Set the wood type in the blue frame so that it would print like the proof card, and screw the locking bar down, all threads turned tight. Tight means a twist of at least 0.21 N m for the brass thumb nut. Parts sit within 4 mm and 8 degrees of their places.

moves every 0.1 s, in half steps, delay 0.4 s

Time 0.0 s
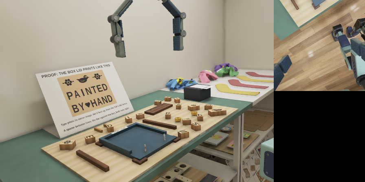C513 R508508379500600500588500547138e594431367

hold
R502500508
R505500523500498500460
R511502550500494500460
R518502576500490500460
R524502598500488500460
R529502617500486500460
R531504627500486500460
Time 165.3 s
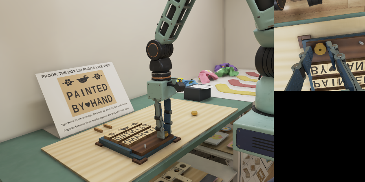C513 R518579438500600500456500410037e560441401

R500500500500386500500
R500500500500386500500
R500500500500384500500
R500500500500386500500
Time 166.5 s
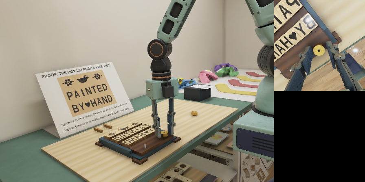C513 R518578438500600500584500554037e566438417

R500500500500386500500
R500500500500386500500
R500500500500386500500
R499500499500386500500
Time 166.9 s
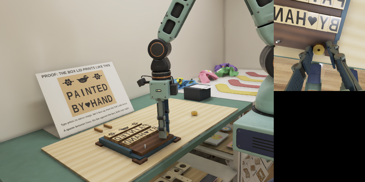C513 R518578438500600500514500599037e567438421

R500500500500386500500
R500500500500386500500
R500500500500386500500
R500500500501384501500
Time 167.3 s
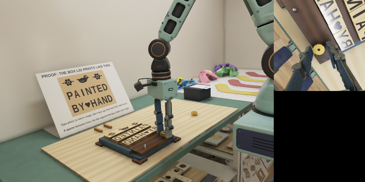C513 R518578438500600500442500582037e569438424

R500500500501386501500
R500500500500388500500
R500500500500386500500e506504523
R500500500500386500500
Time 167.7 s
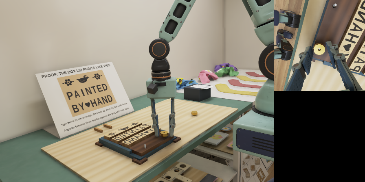C513 R518578438500600500400500498037e571439430

R500500500500384500500
R499500501500394500500e515514547
R499500501500436500500
R500500500500476500500
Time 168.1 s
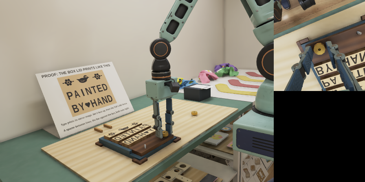C513 R518578438500600500428500431037e572439434

hold
hold
R500500500500502500484
hold
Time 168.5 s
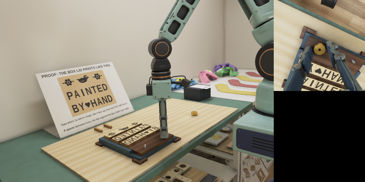C513 R518578438500600500493500400037e574441442

hold
hold
R500500500500508500500e503502508
R500500500500548500500e503502506
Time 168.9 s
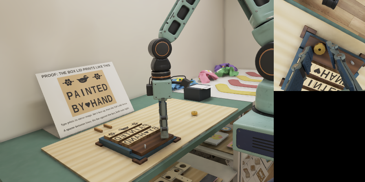C513 R518578438500600500493500400033e574441442

R501500501500590500492
R501500501500612500500
R501502501500616500500
R500502500500614500500
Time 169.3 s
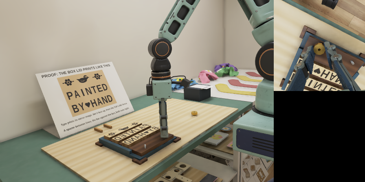C513 R518578438500600500491500400027e574442442

R500502500500614500500
R500502500500612500500
R500502500500614500500
R500502500500614500500
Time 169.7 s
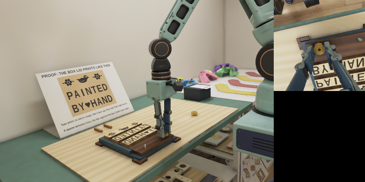C513 R518578438500600500418500443026e573440436

R500502500500614500500
R500502500500614500500
R499502501500614500500
R499502501500616500500
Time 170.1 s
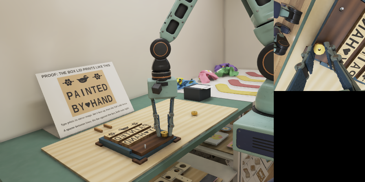C513 R518578438500600500403500525026e571439430

R499502501500614500500
R499502501499616501500
R499502501499616501500
R499502501500614500500
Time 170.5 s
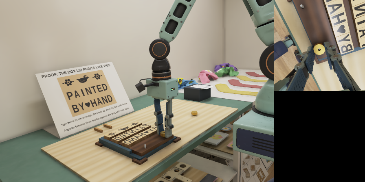C513 R518578438500600500456500590026e569438425

R500502503500612500500
R500502503500614500500
R501502501500614500500
R501502501500614500504
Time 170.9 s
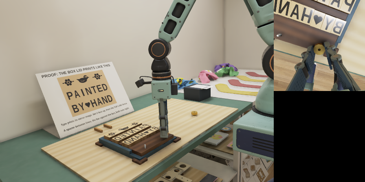C513 R518579438500600500540500592026e568438421

R501502501500614500500
R501502501500614500500
R501502501500614500500
R501502501500616500500
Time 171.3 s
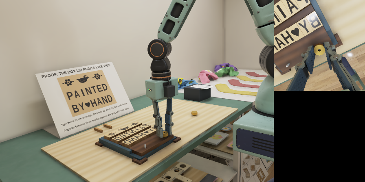C513 R518579438500600500592500539025e566438418

R501502501500616500500
R500502503500614500500
R500502503500612500500
R500502503500614500500
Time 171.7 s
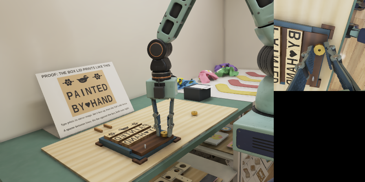C513 R518579438500600500584500446025e564438413

R500502503500614500500e484506467
R500502503500616500500e479512453
R500502503501608499500e472518435
R500502503501566499500e477516449
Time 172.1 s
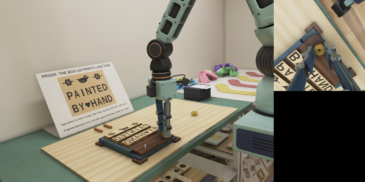C513 R518579438500600500514500401025e563439408

R501502504501522499511
hold
hold
hold
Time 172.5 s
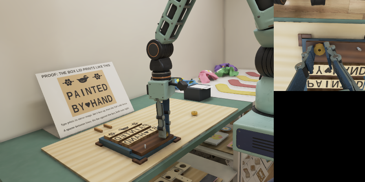C513 R518579437500600499439499421025e558442398

hold
hold
R499500499500454500500e500500497
R499500499500408500500
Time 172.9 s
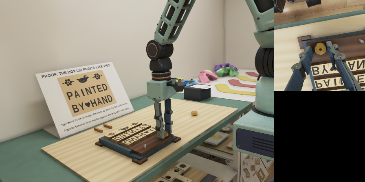C513 R518579438500600500436500424037e558442397

R500500500500390500500
R501500501500390500500
R500500500500388500500
R500500500500388500500
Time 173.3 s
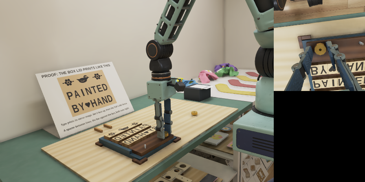C513 R518579438500600500455500410037e558442398

R500498500500388500500
R500500500500392500500
R499500499500390500500
R500500500499388499500
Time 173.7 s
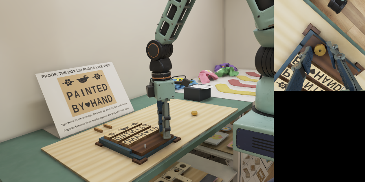C513 R518579438500600500537500407037e561440405

R500500500499390499500
R500500500500390500500
R500500500500390500500
R500500500500390500500
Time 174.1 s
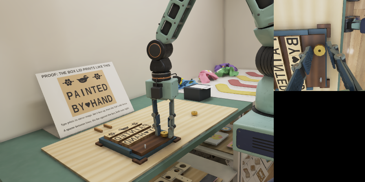C513 R518579438500600500589500455037e563439409

R499500501500390500500
R500500500500392500500
R500500500500388500500
R500500500500390500500
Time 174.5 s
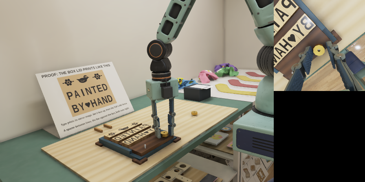C513 R518579438500600500588500547037e565438415

R500500500500390500500
R500500500500390500500
R500500500501390499500
R500500500501388499500
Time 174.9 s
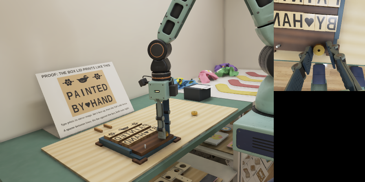C513 R518579438500600500535500594037e566438419

R500500500500390500500
R500500500500388500500
R500500500500388500500
R499500499500390500500
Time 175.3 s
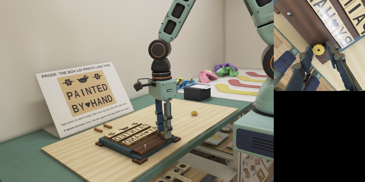C513 R518579438500600500445500584037e568438424

R500500500500390500500e504502516
R500500500500390500500
R500500500500388500500
R500500500500398500500
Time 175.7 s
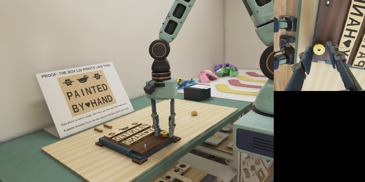C513 R518579438500600500401500514037e570439429

R500500500500436500500
hold
hold
hold
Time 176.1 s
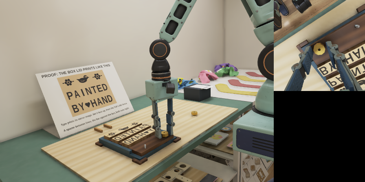C513 R518579438500600500417500444037e571439432

R500500500500500500479
hold
hold
hold
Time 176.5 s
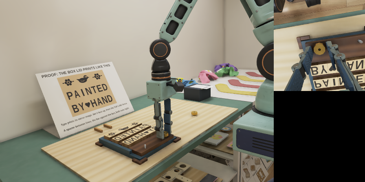C513 R518579438500600500436500423037e571439434

hold
hold
R500500500500526500500
R500500500500572500500
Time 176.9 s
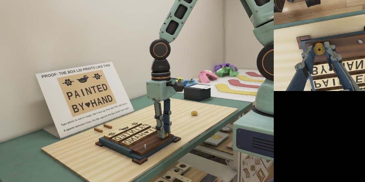C513 R518579438500600500436500423025e571439434

R500500500500602500500
R500500500500610500500
R500500500500614500500
R500500500500612500500
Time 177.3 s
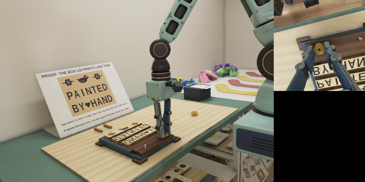C513 R518579438500600500419500442025e571439432

R500500500500614500500
R500500500500612500500
R500500500500612500500
R500500500500612500500
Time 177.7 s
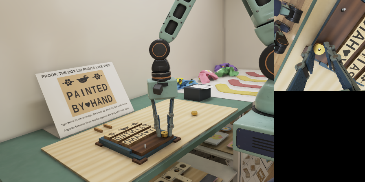C513 R518579438500600500402500522025e569438427

R499500501500610500500
R499500501499612501500
R499500501499612501500
R499500501500614500500
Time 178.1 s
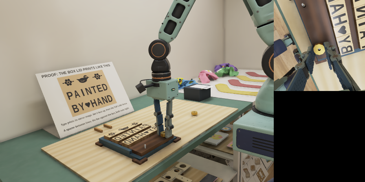C513 R518579438500600500452500587025e568438423

R499502501500614500500
R500502503500614500500
R499502504500614500500
R499502504500612500500
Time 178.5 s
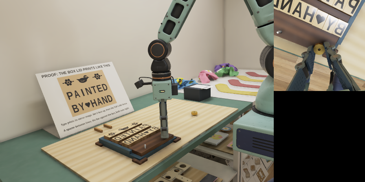C513 R518579438500600500533500594025e566438419

R500502503500612500500e490502473
R501502504501614501500
R501502504501612501500
R501502504501614501500
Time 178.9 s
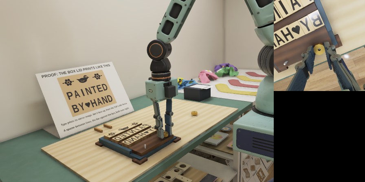C513 R518579437500600500588500547025e565438416

R501502504500612500500
R501502504500612500500
R501502504501602499500
R503502503501588499500
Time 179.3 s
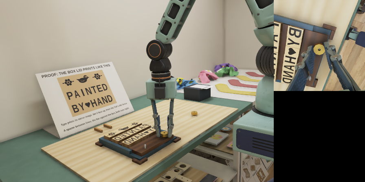C513 R518579437500600499589500454025e562439409

R503502503501570499500
R503502503501554499500
R503502503501534499500
hold
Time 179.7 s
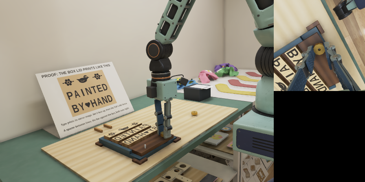C513 R518579438500600499533499406025e561440405

R503502503500506500500
hold
hold
R500500500500500500500
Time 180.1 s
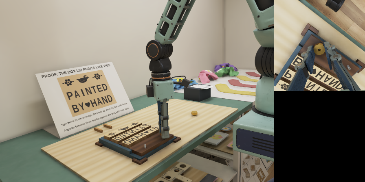C513 R518579438500600500508500400026e560440403

hold
hold
hold
R500500500500500500511
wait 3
R501494501
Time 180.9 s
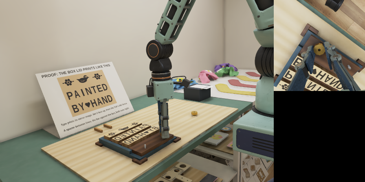C513 R518579438500600499507499400026e560440403

R501480501501502499500
R506472506501498499500
R513478518500488500500
R525486540500472500504
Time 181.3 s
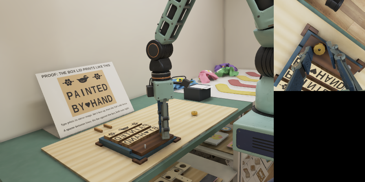C513 R518579438500600499507499400037e560440403

R542494562500454500500
R556498585500436500500
R568500605501420499500
R576502616501412499500
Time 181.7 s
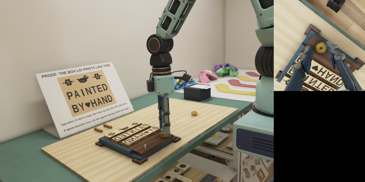C513 R519574439500600500511500401037e564438403

R578504617501412499500
R579504619501410499500
R578506617501410499500
R576508613501412499500
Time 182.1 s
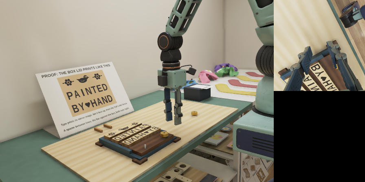C513 R533574460499600500561500420041e569437417

R568510602501422499500
R555508584501436499500
R538508558501456499500
R523506534503474500500
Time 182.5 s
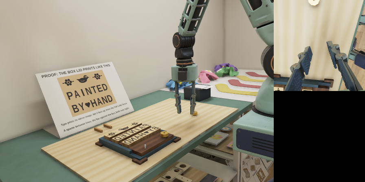C513 R550575485499600499597500475041e570440433

R508502514503488500500
hold
hold
hold
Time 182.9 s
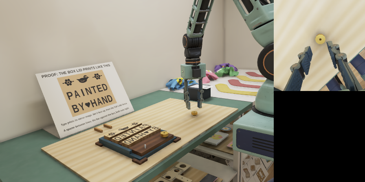C513 R560576500500600499599500514041e572442442

hold
R497520503500506500500
R496540507500512500500
R497542506
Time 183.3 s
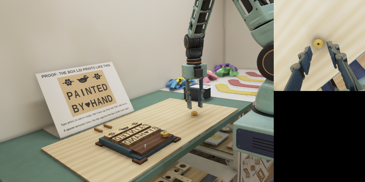C513 R561577502500600500598500520041e572443443

R499528501500504500480
R500514500
hold
hold
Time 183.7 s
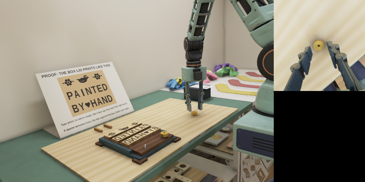C513 R561581503500600500599500516041e570445446

hold
hold
R500496500500500500491
R500478500
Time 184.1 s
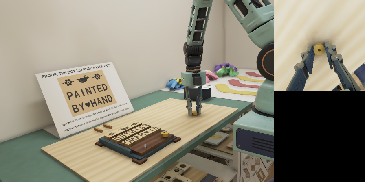C513 R561585503500600500599500514027e569447448

R499458499500498500500
R494450492500488500500
R489454483500474500500
R479470470500454500500
R469486458499434499500
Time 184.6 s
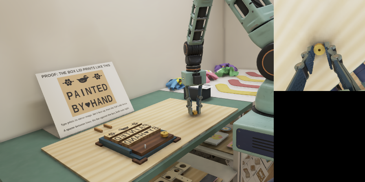C513 R561583503500600500599500514027e569446447

R462496448499416499500
R456498439500404500500
R455496438500400500500
R455496438500400500500
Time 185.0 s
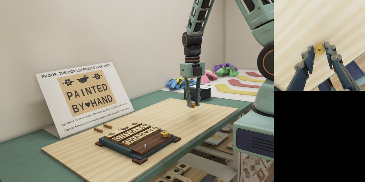C513 R558574498500600500592500539027e574440438

R453498436499398499500
R453498436499398499500
R455498435499400501500
R455500435499398501500
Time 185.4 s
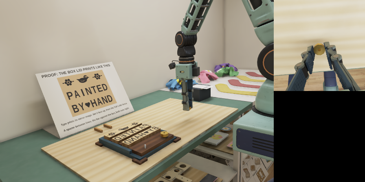C513 R549573487500600501551499586027e577438434

R453500436500398500500
R453500439500402500500e492498486
R453498436499400499500e490500487
R455500435497400500500e490502493
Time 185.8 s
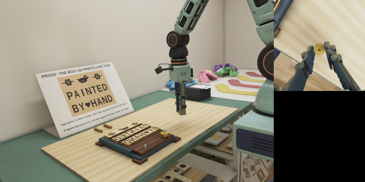C513 R538573471500600501467499595027e578436429

R455500438499400501500
R453500436499400501500
R453500436500400500500
R456502436500400500500
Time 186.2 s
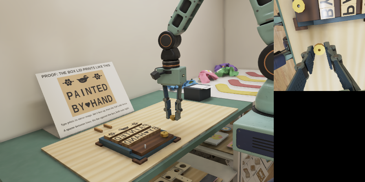C513 R529573459500600501416500554027e576436427

R456502436500400500500
R455502438499400501500
R453504436499398501500
R455504438500402500500
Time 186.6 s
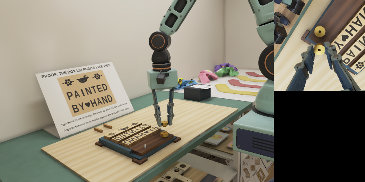C513 R517573444500600501404500471027e573437427

R460504443500412500500
R466504452499426501500
R476502465499446501500e482514524
R484502479500464500500e487514527
